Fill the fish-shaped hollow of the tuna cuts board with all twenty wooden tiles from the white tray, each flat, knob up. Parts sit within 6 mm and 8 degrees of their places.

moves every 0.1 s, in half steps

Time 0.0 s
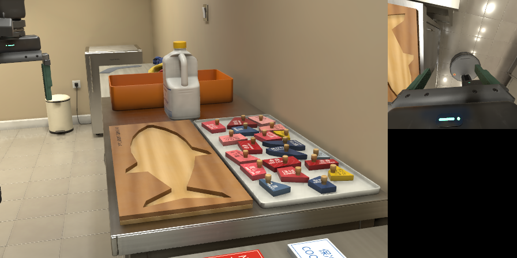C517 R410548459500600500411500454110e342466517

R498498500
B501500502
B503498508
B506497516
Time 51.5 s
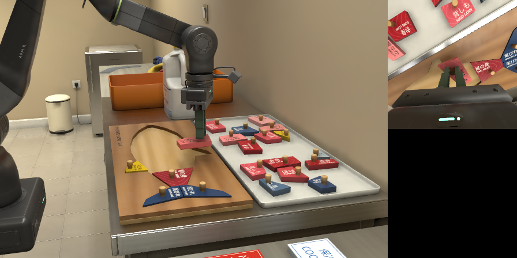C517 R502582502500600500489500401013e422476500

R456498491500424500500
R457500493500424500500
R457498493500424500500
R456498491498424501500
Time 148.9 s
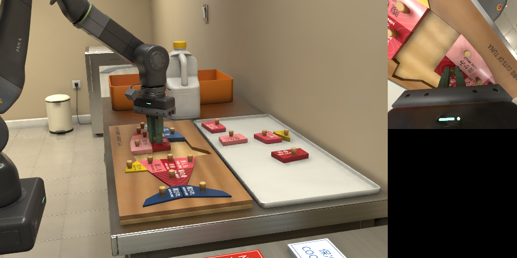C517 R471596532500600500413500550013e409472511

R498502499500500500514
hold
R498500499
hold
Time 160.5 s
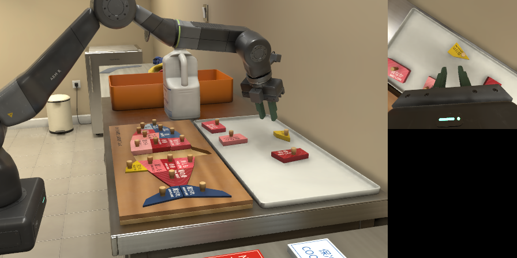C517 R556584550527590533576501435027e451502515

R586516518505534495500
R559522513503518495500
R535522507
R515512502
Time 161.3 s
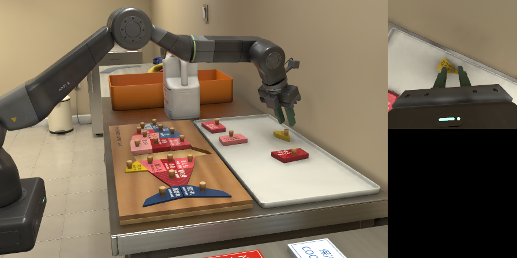C517 R568589553533589531568500427027e459515519

R497536503499502498500
R496536501
R498522499
R498510499
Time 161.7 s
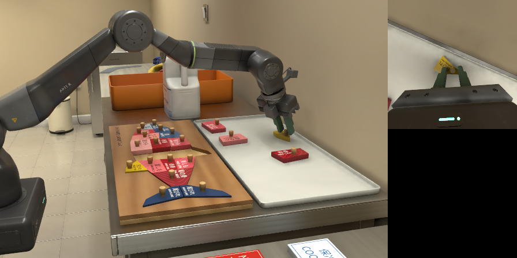C517 R568597553534589531567500426027e460517520

hold
hold
R499498498500500500473
hold
hold
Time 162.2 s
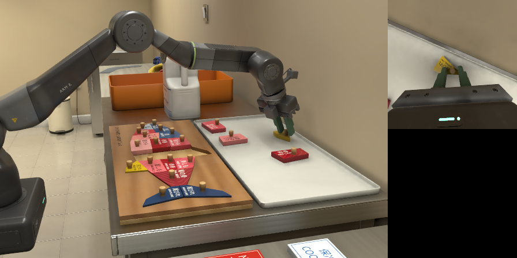C517 R568597553534589531567500426022e460517520

R498498499
hold
hold
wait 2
R498478499
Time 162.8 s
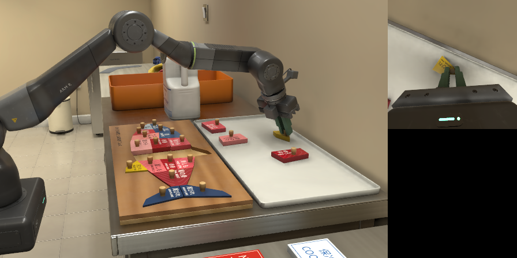C517 R568597553534589531567500426013e460517520

R495456497
R481436491500504500500
R462432483500512500500
R444444476500536500500
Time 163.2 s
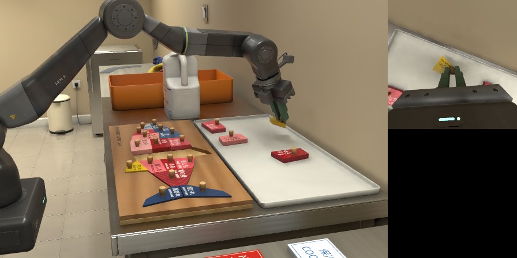C517 R563584550536589528562500421013e455508518

R431468469501560502500
R434486470500572500500
R443496472500578500500
R446500475500580500500
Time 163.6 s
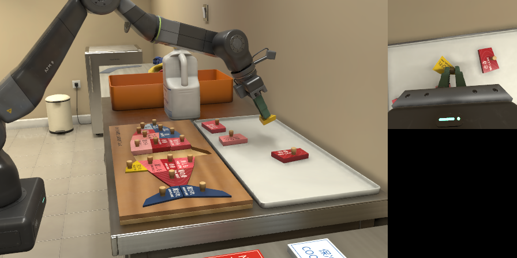C517 R549581544545589506512500401013e441494519

R448500475500582500500
R445498473500582500500
R445498473500582500500
R445498473500582500500
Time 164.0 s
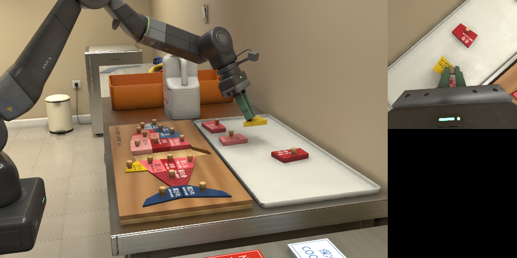C517 R538581539541589479453500411013e436491523

R445500473500582500500
R445500473500582500500
R445500473502582499500
R445498473502582501500
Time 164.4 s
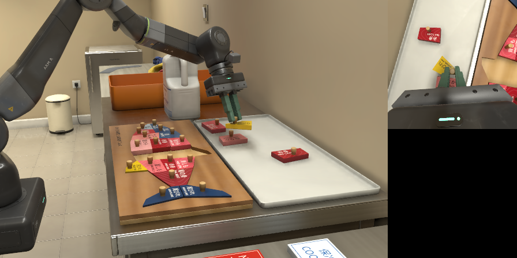C517 R526581534521589460411501454013e435492526

R443498474501582502500
R443498474500580500500
R444500476500580500500
R439500475501582502500
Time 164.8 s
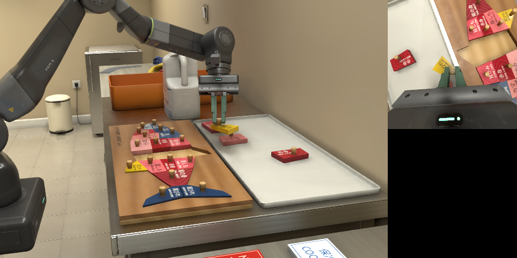C517 R514581529494589455401500513013e437494526

R436504472501580502500
R430514469500568500500
R427528468500550500500
R449536479500526500500
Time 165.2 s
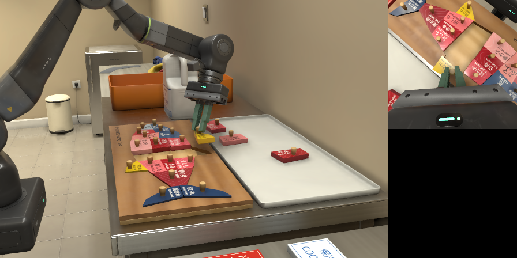C517 R500586522475589462416500554013e436491522

R479536491
R495524497
R498508499500500500500
hold
hold
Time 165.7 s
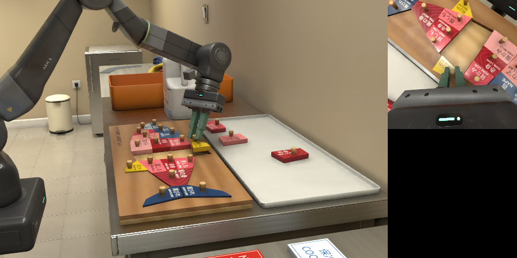C517 R499590522475589462417500556013e437491522

hold
R498502499
R497504497
R497508497
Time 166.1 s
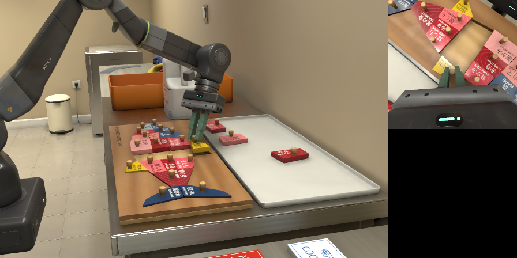C517 R498591522475589462417500555013e437492522

R498508499
R498508501
R500508500
R503508497
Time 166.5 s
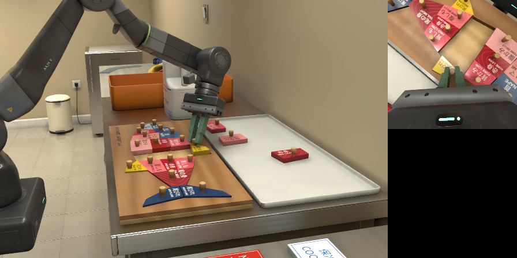C517 R499593522475589462417500555013e438492522

R505508497
R503506497
R499504498500500500514
hold
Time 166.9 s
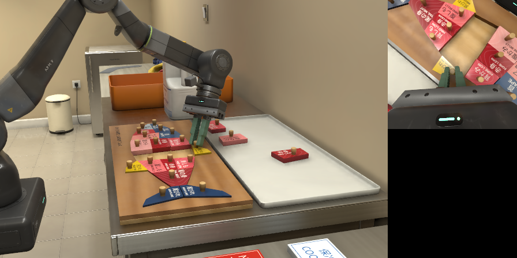C517 R499595522475589462417500555013e439493523

hold
hold
hold
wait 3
R499484498
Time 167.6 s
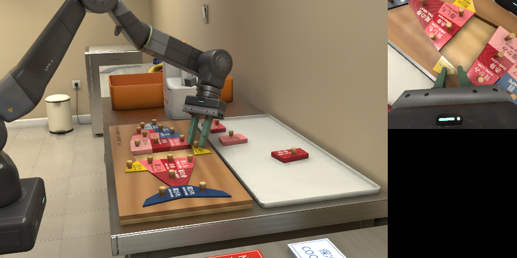C517 R499595522475589462417500555027e439494523

R502466501
R512454513503498497500
R525454531507492496500
R546466554520474490500
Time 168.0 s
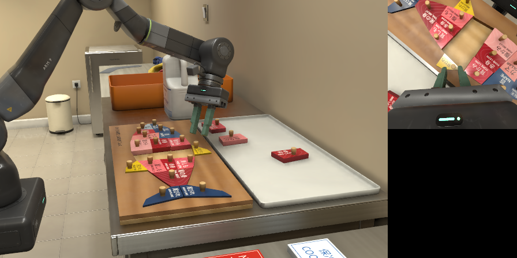C517 R502586525477590464415500553027e437492522

R564482574533458483500
R572492582541448483500
R572502582544448486500
R565512573539456490500
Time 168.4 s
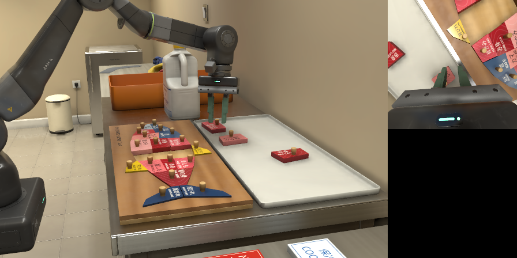C517 R517585542496599485402499521027e437493524

R556520562531466494500
R537526544518480497500
R521526523508492498500
R507516511
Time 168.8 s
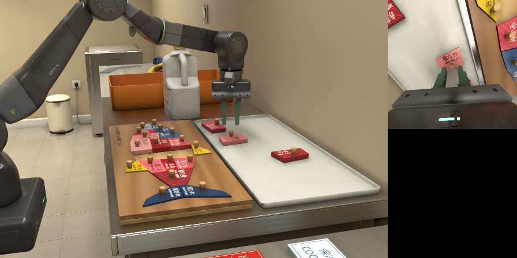C517 R526590552500600500400500504027e443499526

R500504500502500499500
R498498499
hold
R498502499
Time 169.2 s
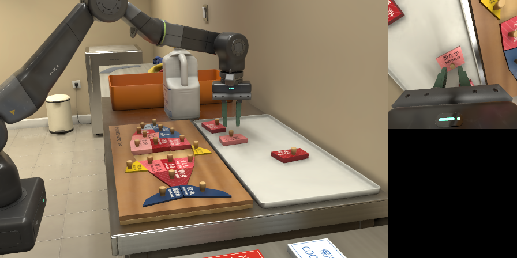C517 R526590552500600500400500504027e443499526

R497518497
R497534495
R499534496
R499524498
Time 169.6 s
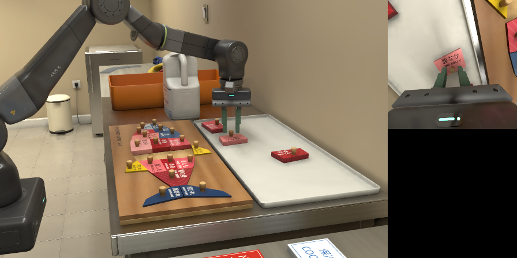C517 R526596552500600500400500504027e444501526

R498512499
hold
R498498499
R499498498500500500473
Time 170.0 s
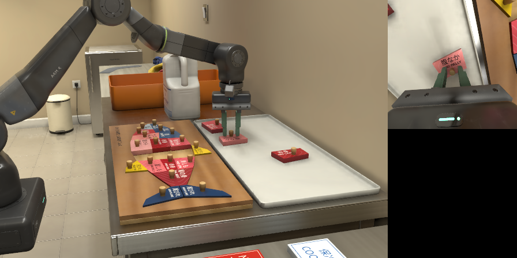C517 R526598552500600500400500504027e445501527

hold
hold
hold
hold
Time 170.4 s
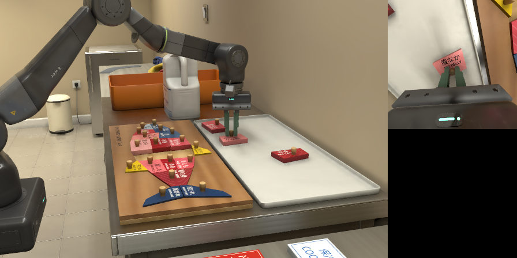C517 R526598552500600500400500504013e445501527

hold
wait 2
R498480499
R495458497
R482438488500498500500
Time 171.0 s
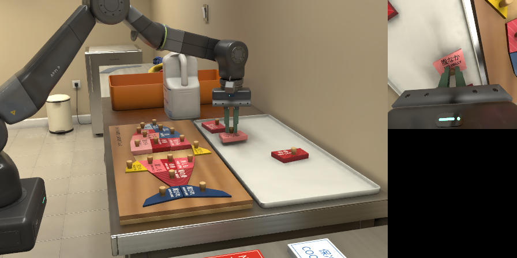C517 R526594552500600500400500504012e444500526

R465430476500492500500
R439444457500472500500
R416466442500448500500
R406484436500432500500
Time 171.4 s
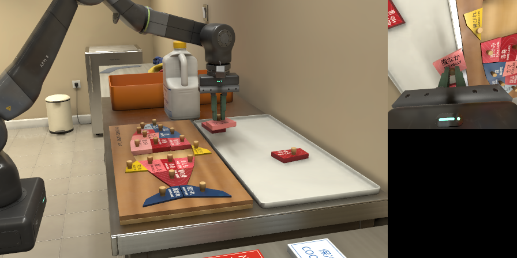C517 R514583544501600500401501483012e432487519

R406494436499424502500
R408500436499422502500
R409500438498420501500
R409498438500420500500
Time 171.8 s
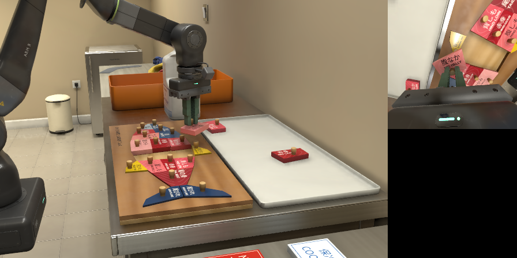C517 R494582530500600500427500432012e417475510

R409498438501420502500
R407498438499420502500
R407502438498426501500
R412514441500444500500
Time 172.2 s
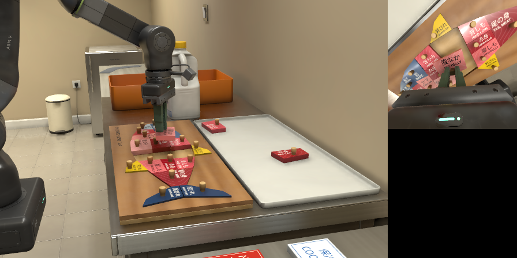C517 R474583517500600500476500403012e402468502

R424528450500466500500
R454538469500484500500
R482538488
R497524497
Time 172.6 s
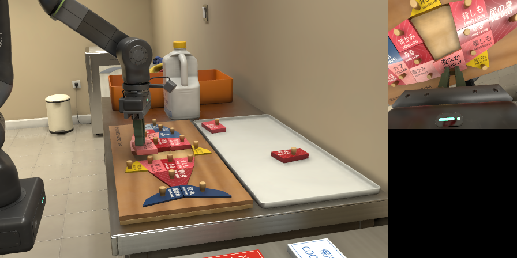C517 R464590510500600500492500400012e398466499

hold
hold
hold
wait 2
R501500502
